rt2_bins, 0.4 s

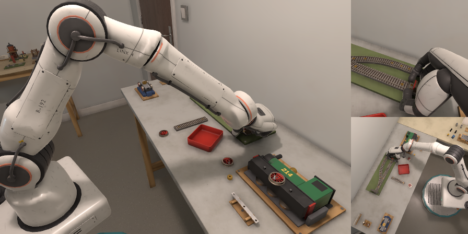R 713 -237 16, 23 37 -90, 94 -31 11, 12, tips 25 43 154, 25 87 158, 9 63 89, -14 61 80, -31 59 73. Base. Camera 67 -578 541, 56 64 -54, 71 -70 -8

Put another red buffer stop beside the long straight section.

0 128 128 128 128 128 128 225 128 122 129 127 134 129 128 128 128 128 127 128 128 128 128 128 128 128
